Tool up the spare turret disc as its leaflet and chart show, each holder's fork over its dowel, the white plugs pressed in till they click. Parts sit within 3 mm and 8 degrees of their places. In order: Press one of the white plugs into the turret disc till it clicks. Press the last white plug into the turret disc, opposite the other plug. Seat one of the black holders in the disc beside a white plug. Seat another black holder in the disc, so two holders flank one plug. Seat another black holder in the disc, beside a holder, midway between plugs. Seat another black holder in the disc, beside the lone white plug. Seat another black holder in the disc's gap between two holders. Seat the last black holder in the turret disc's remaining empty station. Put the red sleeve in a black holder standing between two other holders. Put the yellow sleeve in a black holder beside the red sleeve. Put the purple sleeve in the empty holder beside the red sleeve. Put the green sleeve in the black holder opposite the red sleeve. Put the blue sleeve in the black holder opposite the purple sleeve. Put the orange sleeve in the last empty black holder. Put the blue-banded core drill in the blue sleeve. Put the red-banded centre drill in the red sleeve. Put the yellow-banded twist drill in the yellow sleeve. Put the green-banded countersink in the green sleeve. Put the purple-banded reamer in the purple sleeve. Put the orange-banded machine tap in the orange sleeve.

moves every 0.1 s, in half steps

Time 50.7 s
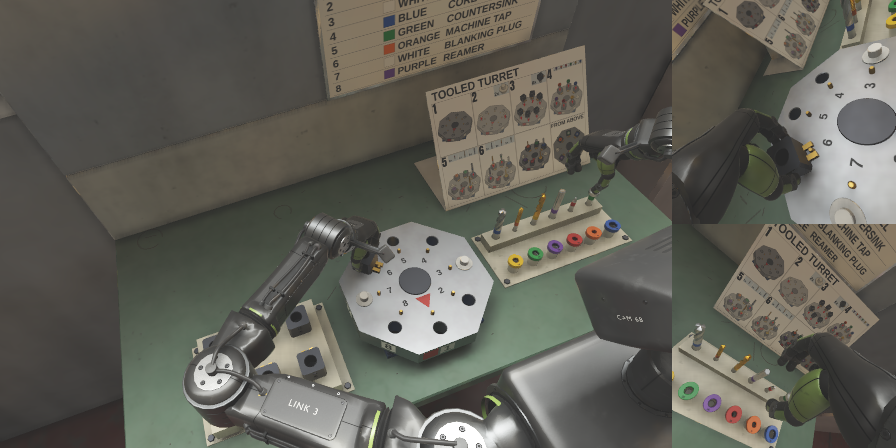C552 R607681419500600500465500594048t515515624i524578625m506578625r490540566l478539559e685652366 L492707394500600500458500409040t514482624i524426625m506426625r490457556l478458551e444655307

L499496498t500502500i500498500m500498500
Lt500504500i500496500m500496500
Lt500509500i500489500m500489500r500501502l500501501
L500498496i500491500m500491500r500502504l500501504
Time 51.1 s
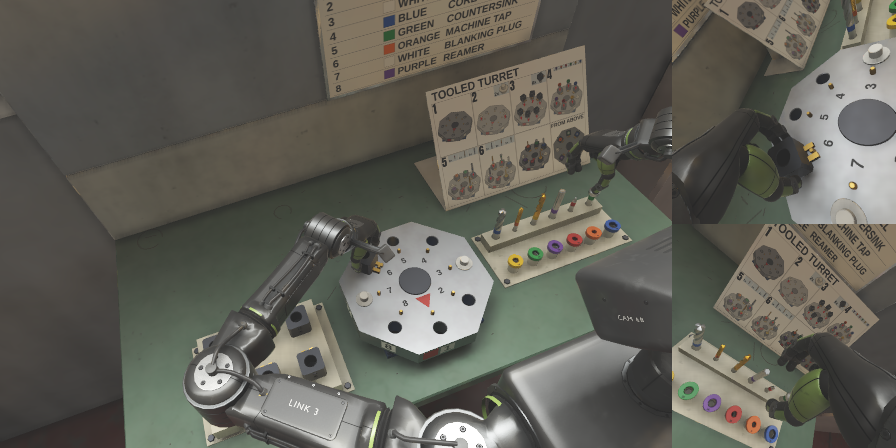C552 R607681419500600500465500594048t515515624i524578625m506578625r490540566l478539559e685652367 L492707395500600500458500409050t514487624i524421626m506421626r490457556l478459551e444655307

L500490496t501505500i500495500m500495500r500501503l500501503
L500476496t501500500r500501506l501501506
L498456496l501501504
L496440495501502502500r500501505l501501504e497472499
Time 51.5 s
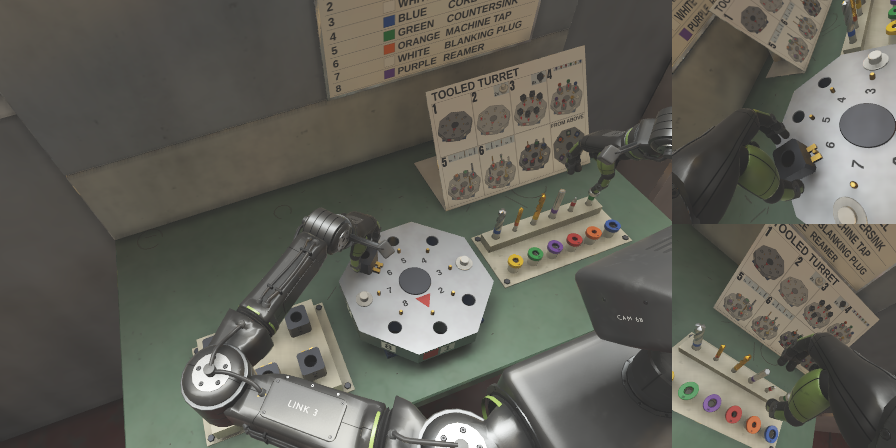C552 R607681419500600500465500594048t515515624i524578625m506578625r490540566l478539559e685652367 L492702394500600500458500409060t515491624i524416626m506416626r490459563l479460557e444653307

L486436484500508500500r500500502
L474442472500516500500r500500502
L457454460500524500500l500500501
L444468451500532500500
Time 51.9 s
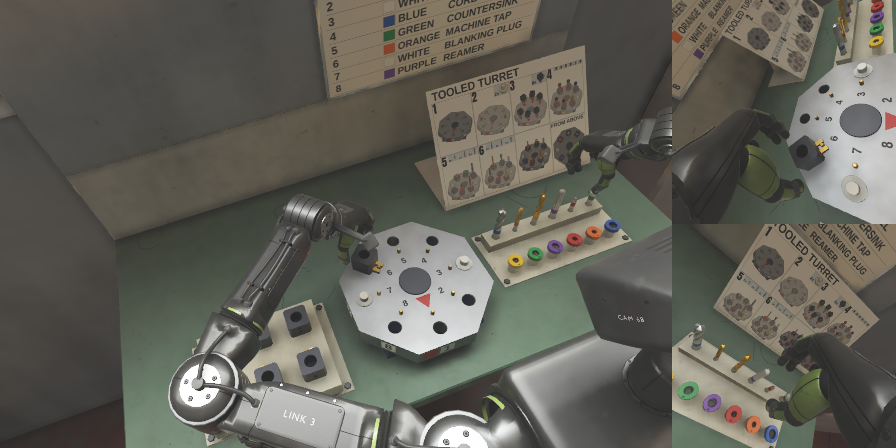C552 R607681419500600500465500594048t515515624i524578625m506578625r490540566l478539559e685652367 L486690389500600500448500414059t515491624i524416626m506416626r490460565l479461559e442649301

L437484446500536500500
L436494444499536498500
L437500446499536498500
L439506445500536500500
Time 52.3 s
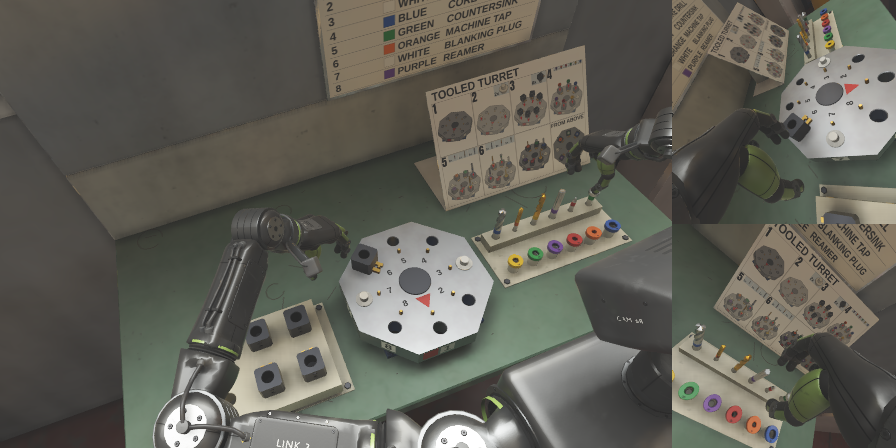C552 R607681419500600500465500594048t515515624i524578625m506578625r490540566l478539559e685652367 L472688377501600501427501431059t515491624i524416626m506416626r490459566l479461560e440651290

L439518445498536501500e496502469
L442526447498534501500
L450538455500534500500
L459550464501532502500
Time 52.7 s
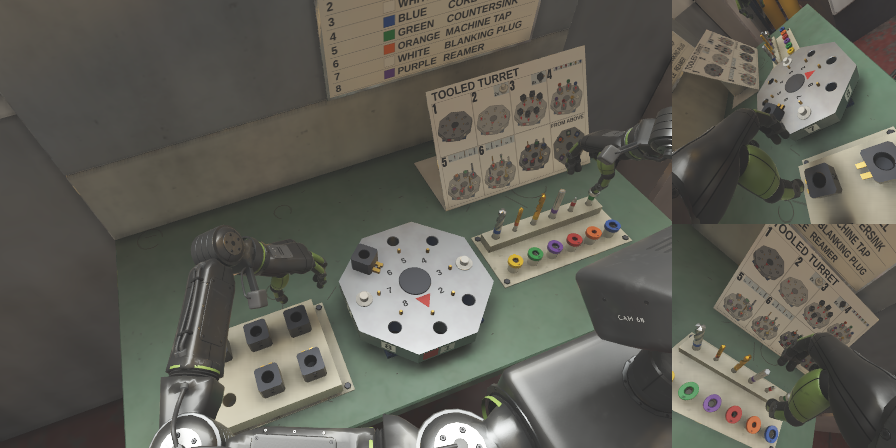C552 R607681419500600500465500594048t515515624i524578625m506578625r490540566l478539559e685652366 L460694366501600500412501453059t515491624i524416626m506416626r490459566l479461560e439653284

L473564475501524502500
L483574483498516501500
L494566492498508501500
L499550498
